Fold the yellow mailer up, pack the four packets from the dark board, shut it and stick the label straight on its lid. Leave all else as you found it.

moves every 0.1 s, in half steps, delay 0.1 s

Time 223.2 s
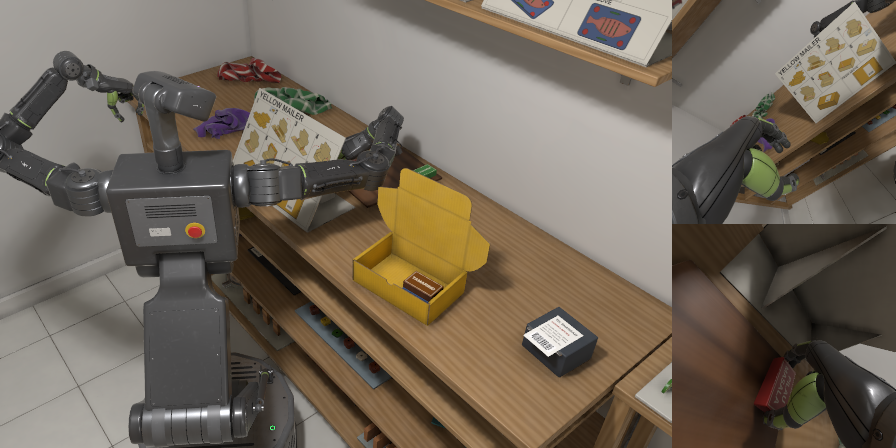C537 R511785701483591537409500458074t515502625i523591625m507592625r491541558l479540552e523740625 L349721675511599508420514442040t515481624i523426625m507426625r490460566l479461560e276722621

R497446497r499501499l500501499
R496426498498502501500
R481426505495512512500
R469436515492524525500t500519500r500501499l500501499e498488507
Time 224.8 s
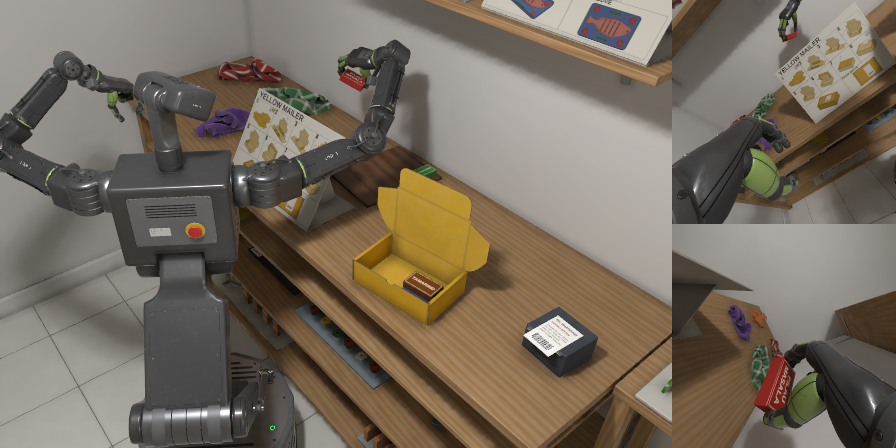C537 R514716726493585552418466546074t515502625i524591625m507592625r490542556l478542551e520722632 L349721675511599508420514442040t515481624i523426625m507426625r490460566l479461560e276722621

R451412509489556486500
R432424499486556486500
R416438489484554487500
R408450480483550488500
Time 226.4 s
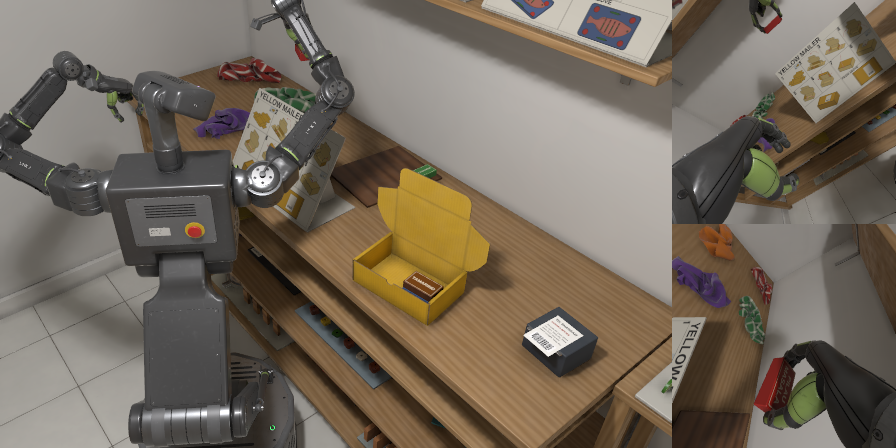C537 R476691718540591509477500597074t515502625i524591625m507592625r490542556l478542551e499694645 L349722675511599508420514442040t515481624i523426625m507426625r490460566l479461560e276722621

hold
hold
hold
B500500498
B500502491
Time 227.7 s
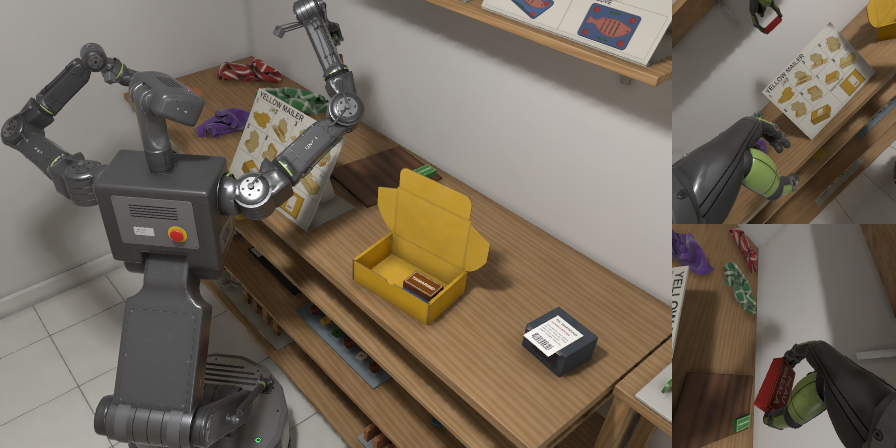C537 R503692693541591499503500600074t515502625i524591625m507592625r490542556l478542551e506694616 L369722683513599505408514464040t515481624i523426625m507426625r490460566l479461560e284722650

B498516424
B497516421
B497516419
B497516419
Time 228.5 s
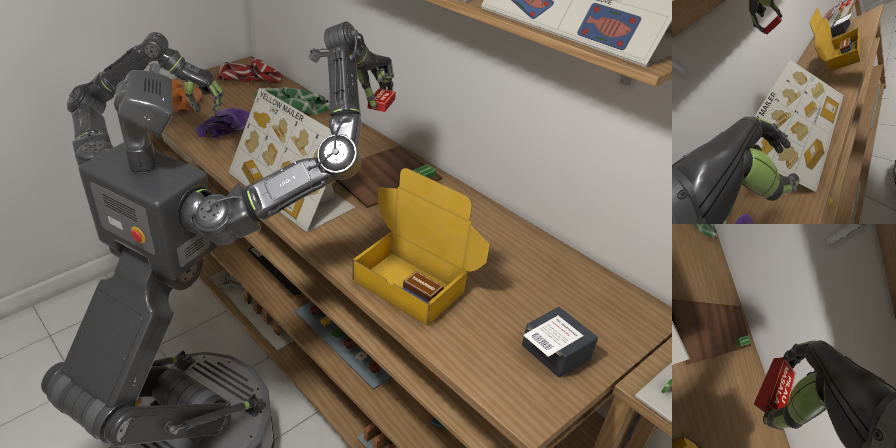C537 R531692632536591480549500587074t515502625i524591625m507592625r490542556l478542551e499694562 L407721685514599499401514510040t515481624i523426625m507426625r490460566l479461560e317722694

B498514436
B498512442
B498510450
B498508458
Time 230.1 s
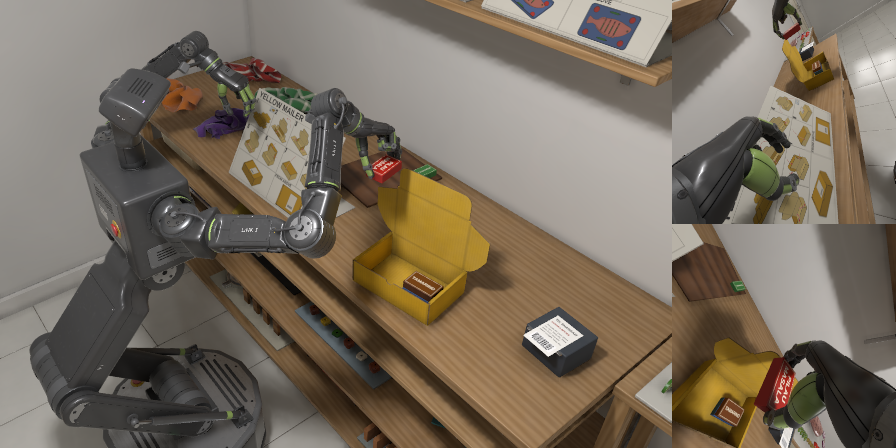C537 R527712581534591475567495574074t515502625i524591625m507592625r490542556l478542551e485708516 L427721678513599495407514535040t515481624i523426625m507426625r490460566l479461560e342722710

R504624459500500502500e465550419
R511626469
R520626480498502502500
R529622491496502504500
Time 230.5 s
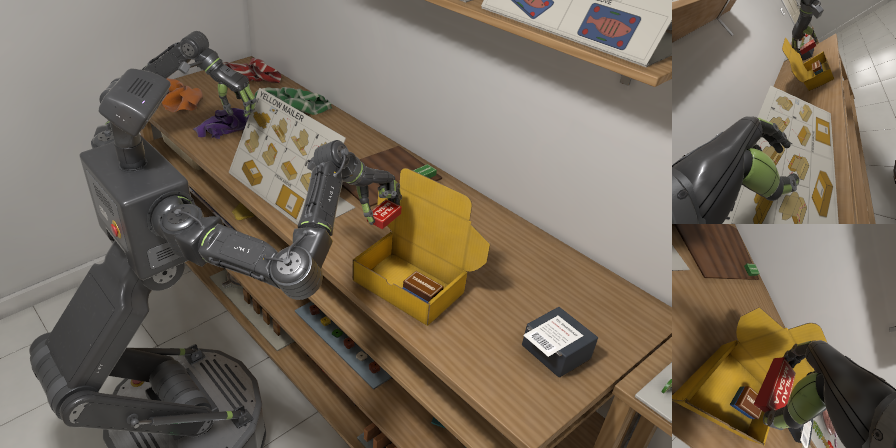C537 R529740573533591476567496574074t515502625i524591625m507592625r490542556l478542551e478720498 L427721678513599495407514535040t515481624i523426625m507426625r490460566l479461560e342722710

R534610502496502504500
R533588508496502502500
R519550508
hold
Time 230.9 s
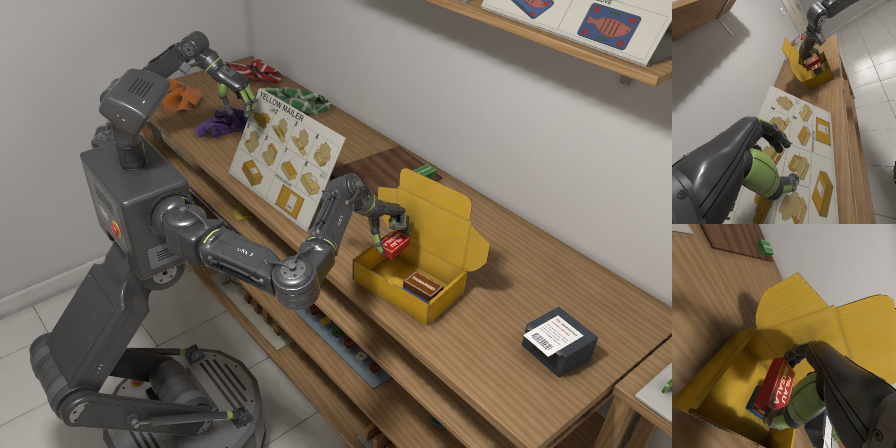C537 R536762573529591472568500573074t515502625i524591625m507592625r490542556l478542551e478726497 L428722678513599495407514535040t515481624i523426625m507426625r490460566l479461560e343722710

R498496500
hold
hold
hold
R498496500
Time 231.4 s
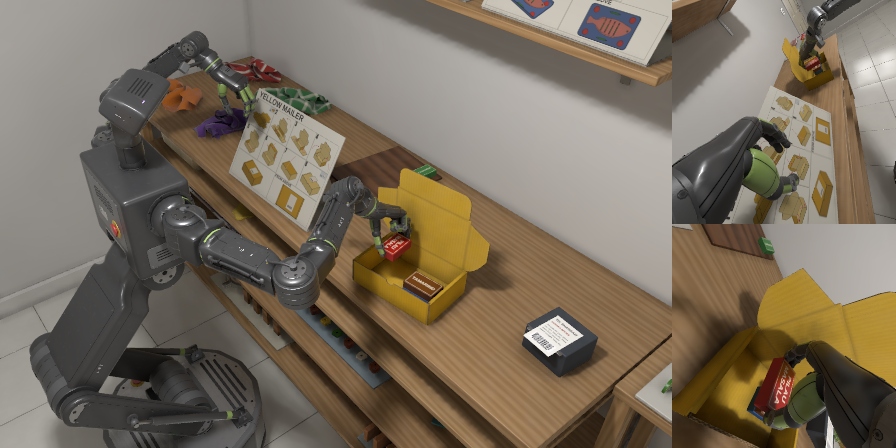C537 R536763573530591473568500573074t515502625i524591625m507592625r490542556l478542551e478727498 L427721678513599495407514535040t515481624i523426625m507426625r490460566l479461560e342722710

R498494498
hold
hold
hold
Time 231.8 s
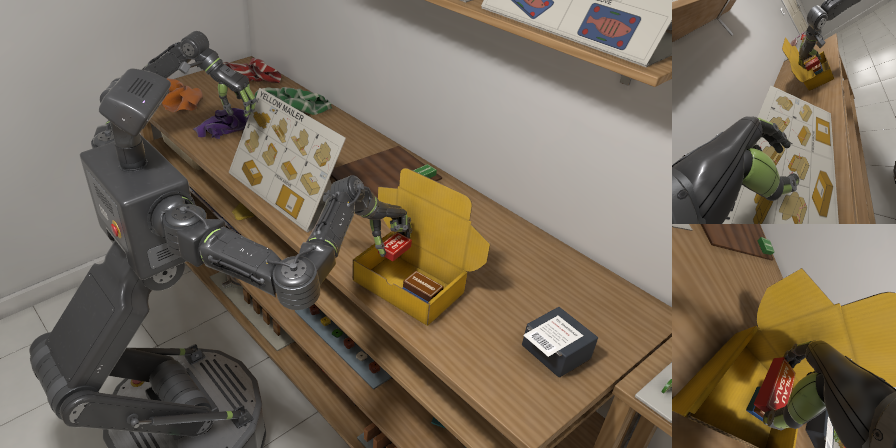C537 R536763573530591473568500573074t515502625i524591625m507592625r490542556l478542551e478727498 L428721678513599495407514535040t515481624i523426625m507426625r490460566l479461560e342722710

R498538500
R498578500
R498596500
R498590500500498500500
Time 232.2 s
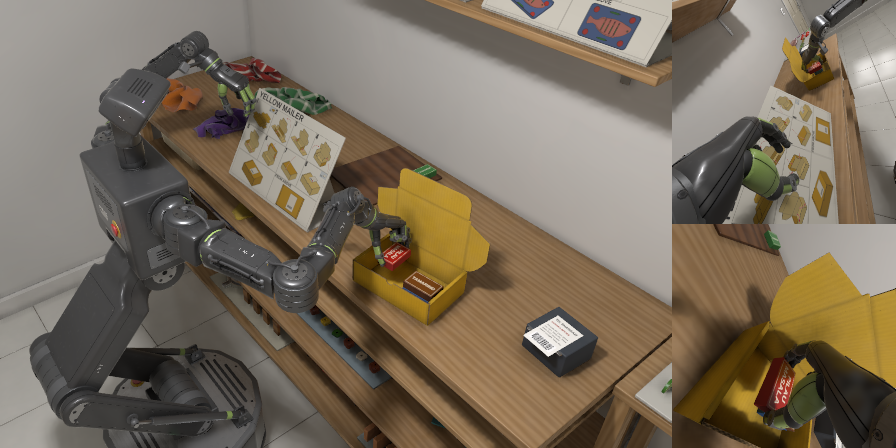C537 R536776573530591472568500573074t515502625i524591625m507592625r490542556l478542551e478730497 L428721678513599495407514535040t515481624i523426625m507426625r490460566l479461560e342722710

R498572500
R498552500
R498526500e502500504
Rt501514501i500493501m499493500
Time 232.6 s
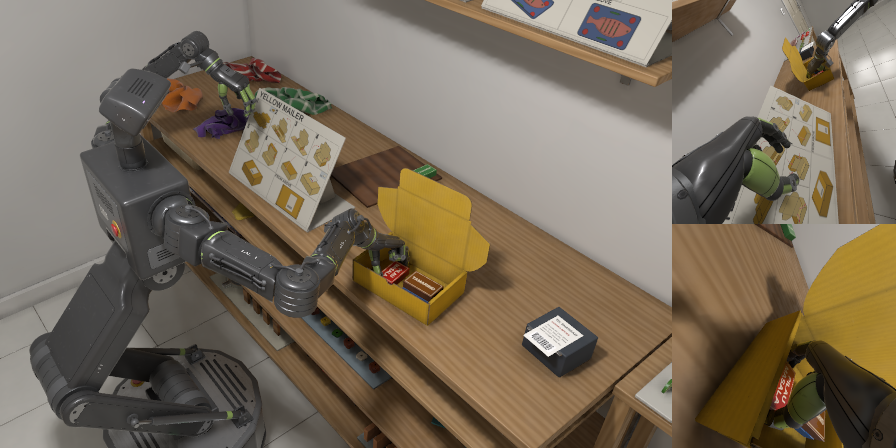C537 R536788573530591473568500574074t515502625i523591625m507592625r490542556l478542551e478732498 L428721678513599495407514535040t515481624i523426625m507426625r490460566l479461560e342722710

Rt501505500i500498500m500498500
Rt501499500i500501500m500501500
Rt501497500i500503500m501503500
Rt501497500i500504500m500504500
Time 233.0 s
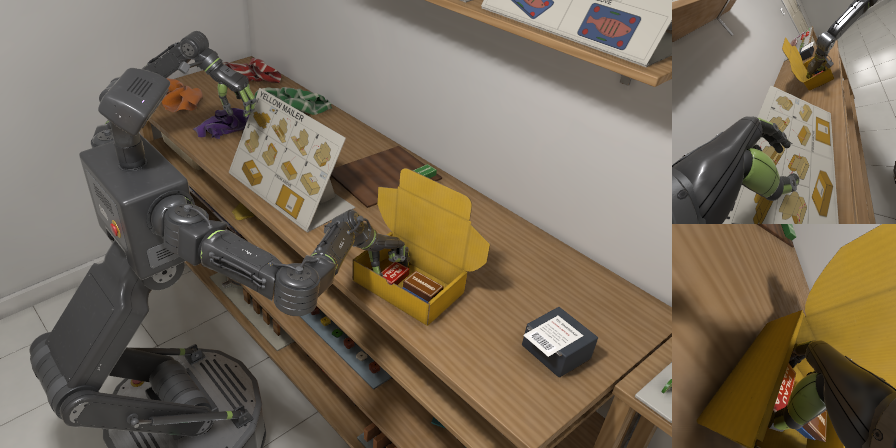C537 R536788573530591473568500573078t514500624i523592625m506593625r490542556l478542551e478732498 L427722678513599495407514535040t515481624i523426625m507426625r490460566l479461560e342722710

Rm500503500
Ri500503500m500502500r500499502l500499501
Rr500497503l501497503
Ri500501500r500498506l500498505
hold
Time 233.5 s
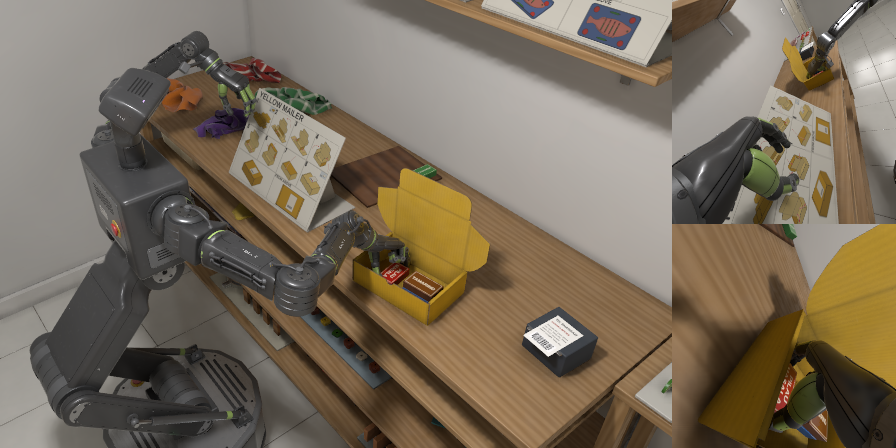C537 R536789573530591473568500573084t515498624i524597625m507596625r490541558l478540552e478732498 L428721678513599495407514535040t515481624i523426625m507426625r490460566l479461560e342722710

Rr500500503l500500502
Rr500500502l500501503
Rr500500502
R498494498t500499500r500500502
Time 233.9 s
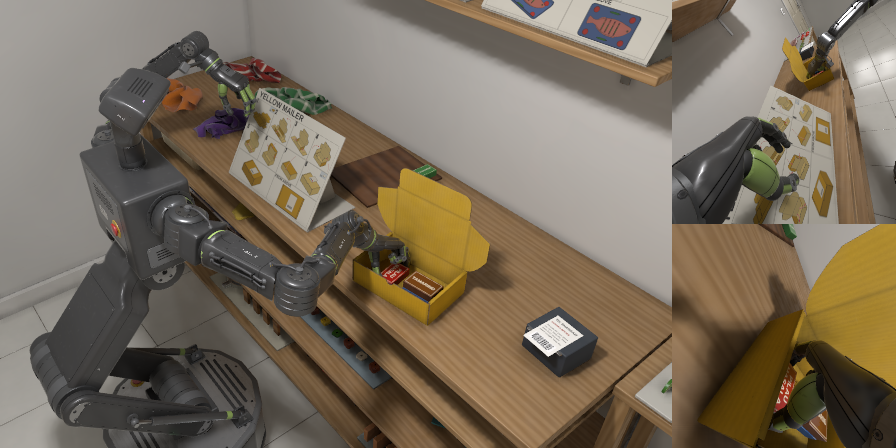C537 R536789573530591473568500573084t515498624i524597625m507596625r490540562l478539556e478732498 L428721678513599495407514535040t515481624i523426625m507426625r490460566l479461560e342721710

R498478498r500500502l501500501
R498458500r500500502
R498436500
R496418498t500501500i500499500l500499501
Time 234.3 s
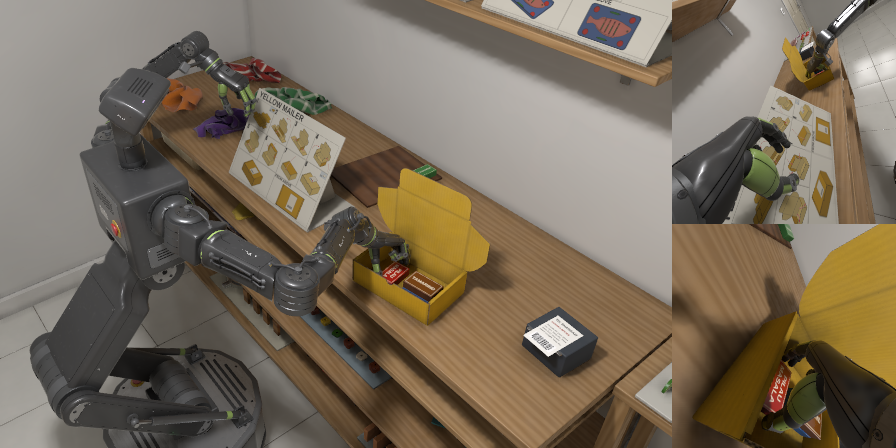C537 R536784573530591473568500574085t515497624i524597625m507596625r490540565l479540558e478731497 L428721678513599495407514535040t515481624i523426625m507426625r490460566l479461560e342722710

R496406500t500506501i500496501m500497500
R494406499t500505500i500494500m500495500
R479412492t500501500i500499500m500499500
R462416484t500505500i500497500m500498500r500500499l500500499
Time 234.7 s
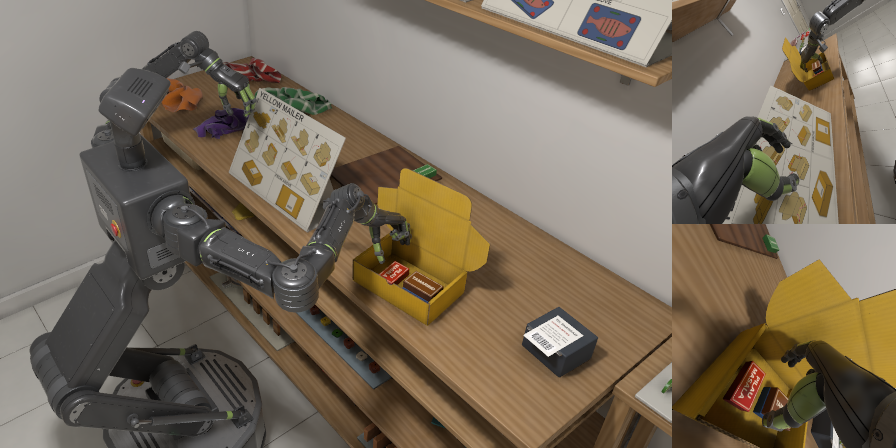C537 R536766573530591473568500574078t515501625i524593626m507594625r490540566l478539559e478727497 L427721678513599495407514535040t515481624i523426625m507426625r490460566l479461560e342721710

R454408483t500503500i500498500m500497500r500501500l501500500
R454396487t500505500i500496500
R462386498498502502500t500511500i500494500m500493500r500501498l500500498e512468521
R471384511t500502500i500498500m500498500r499500500l500500501e522460538
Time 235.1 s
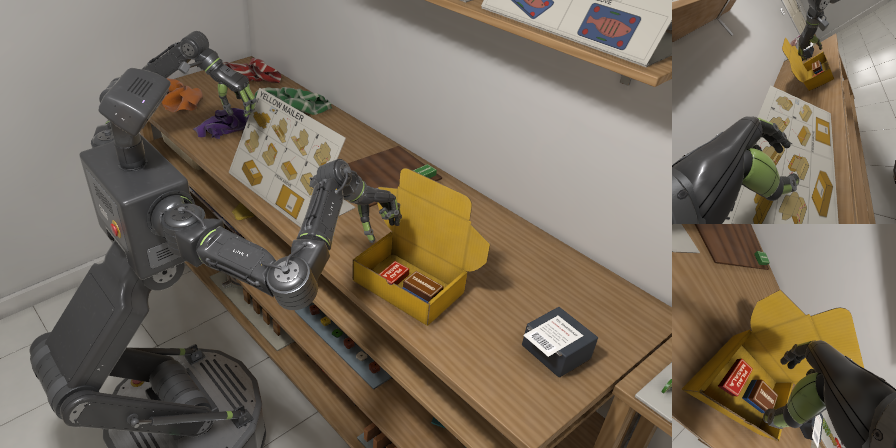C537 R526743570530591473568499573070t515505625i523590625m507590625r490541566l479539559e477722497 L427721678513599495407514535040t515481624i523426625m507426625r490460566l479461560e342722710

R485384524t500497500i500501500m499500500r500500501l500500501e528454551
R496384535m500502500
R509388545r500500501
R518394552500500500500
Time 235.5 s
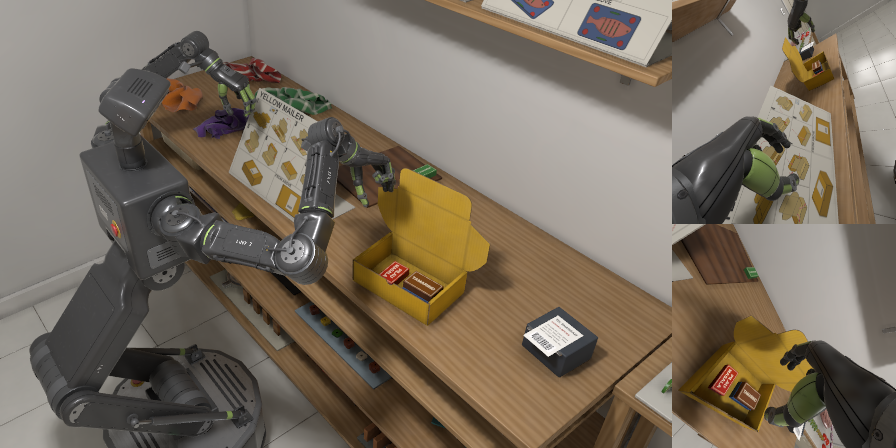C537 R524721574529591472568500573069t515505625i524589625m506589625r490541566l479539560e482714506 L428721678513599495407514535040t515481624i523426625m507426625r490460566l479461560e343722710

R525400560
R527406563
R527420561
R524436554500498498500
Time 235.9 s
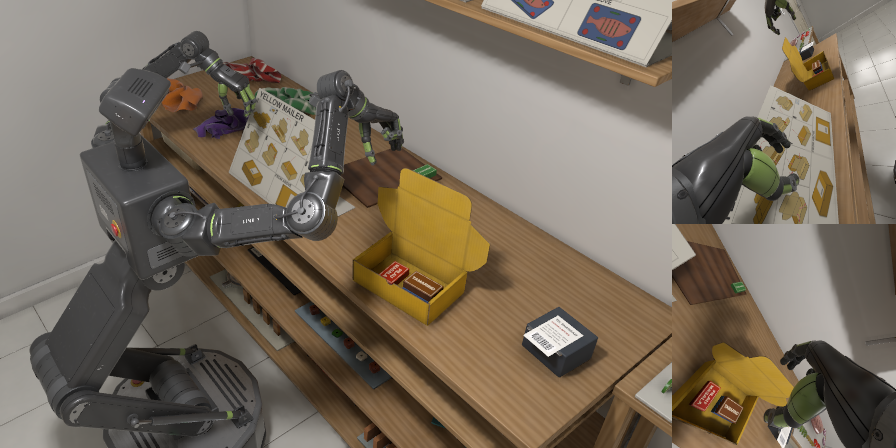C537 R529700587529592472568501573070t515504625i524589625m507589625r490540566l479539560e486701526 L428722678513599495407514535040t515481624i523426625m507426625r490460566l479461560e342722710

R516464532
R505486509502500498500
R500498496
hold
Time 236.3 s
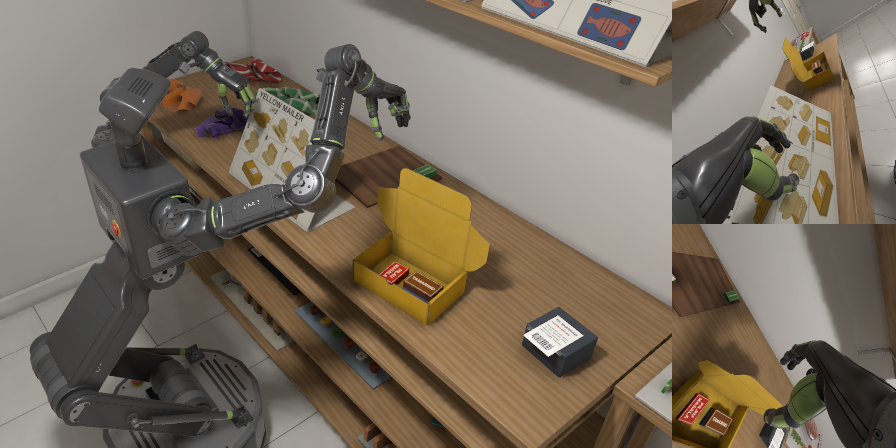C537 R533691595529592472568501573070t515504625i524589625m507589625r490540566l479539560e485695537 L427722678513599495407514535040t515481624i523426625m507426625r490460566l479461560e342722710

hold
B501501505
B504502516
B507503528
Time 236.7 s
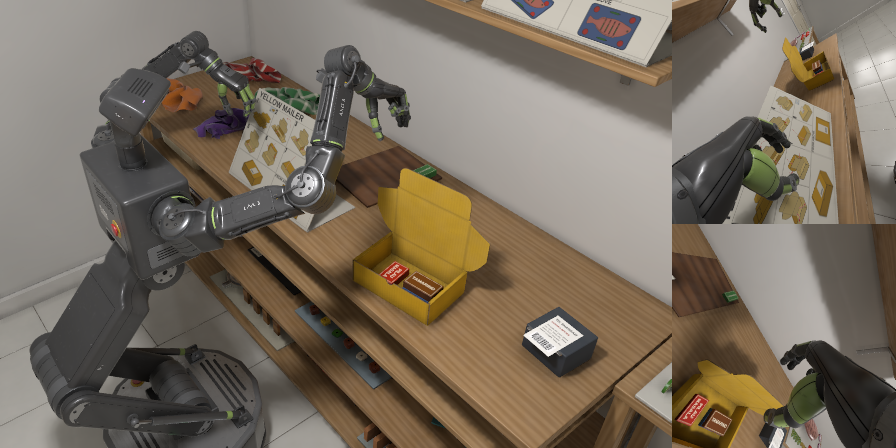C537 R533691595530592473568500574070t515504625i524589625m507589625r490540566l479539560e485695537 L427721678513599495407514535040t515481624i523426625m507426625r490460566l479461560e342722710

B509504539
B511505548
B513506557
B515507565
